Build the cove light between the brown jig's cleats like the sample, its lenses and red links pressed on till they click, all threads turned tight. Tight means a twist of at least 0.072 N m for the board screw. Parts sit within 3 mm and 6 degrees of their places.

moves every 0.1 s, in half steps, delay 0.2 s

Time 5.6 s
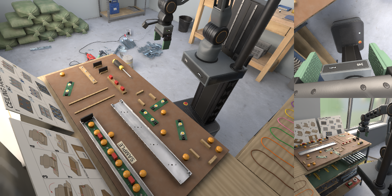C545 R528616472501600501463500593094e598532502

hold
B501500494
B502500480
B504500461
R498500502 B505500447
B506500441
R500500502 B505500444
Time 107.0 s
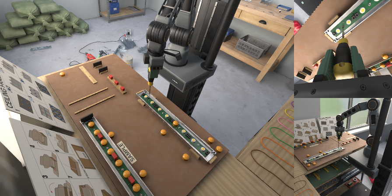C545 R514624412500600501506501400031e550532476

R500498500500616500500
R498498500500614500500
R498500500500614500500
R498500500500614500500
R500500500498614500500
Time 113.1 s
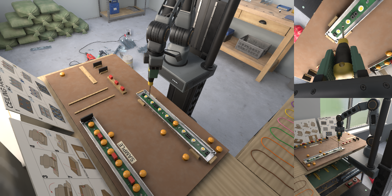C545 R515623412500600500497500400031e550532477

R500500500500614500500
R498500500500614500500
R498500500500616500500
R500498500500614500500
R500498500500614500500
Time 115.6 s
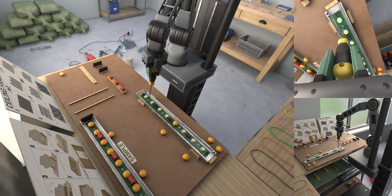C545 R514622412500600501593499537031e550532477

R498498500500390500500
R500500500500386500500
R500500500500386500500
R500500500500386500500
R500498500500386500500
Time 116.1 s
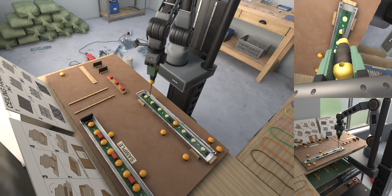C545 R514620412500600501531499595031e550532478

R500498500500386500500
R500498498502386500500
R500500498502386500500
R500500500500384500500
R500498500500384500500
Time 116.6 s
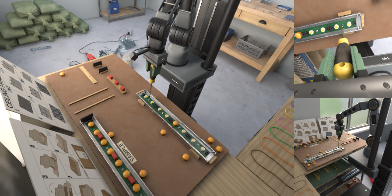C545 R514620412500600501438499579031e550532477

R500498500500386500500
R500500500500386500500
R500500500500386500500
R500498500500384500500
R502498500500386500500
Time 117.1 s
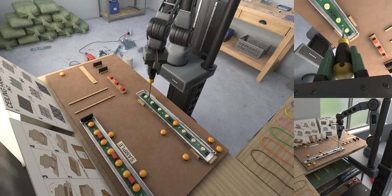C545 R514620411500600501404500471031e550532477

R502498502500386500500
R500500502500384500500
R500500500500384500500
R500498500500386500500
R500498500500394500500
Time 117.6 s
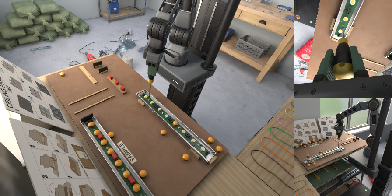C545 R515620412500600501481501402031e550532478

R500498502500434500500
R500500500500476500500
R500500500
hold
hold
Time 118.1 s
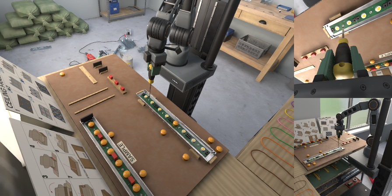C545 R515620412500600501542501409031e550532478

R500506500
R500512500
R500516500
R500514500500508500500
R500508500500548500500
R500502500500590500500
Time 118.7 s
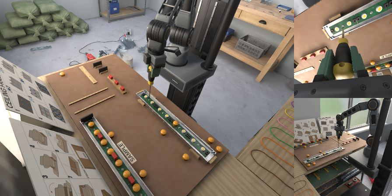C545 R515623412500600501541501409031e550532477

R500500500500610500500
R500500500500614500500
R498500500500614500500
R498500500500614500500
R500500498500614500500
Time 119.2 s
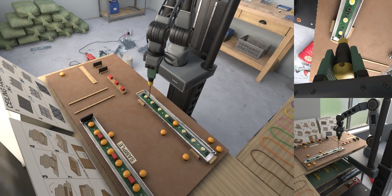C545 R515624412500600501455501411031e550532476

R500498498500614500500
R500498500500614500500
R498500502500616500500
R498500502500616500500
R500500500500616500500
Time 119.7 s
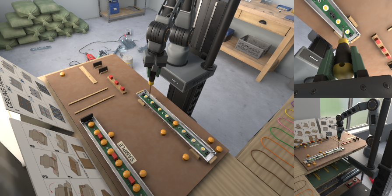C545 R514624411500600501400500497031e549532476

R500500500500614500500
R500500500500614500500
R500500502500614500500
R500498502500614500500
R500498502500614500500
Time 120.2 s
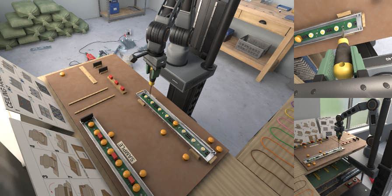C545 R514624412500600501443499582031e549532476

R500500500500616500500
R500500500500616500500
R500500500498614500500
R500500500498614500500
R500500500500606500500
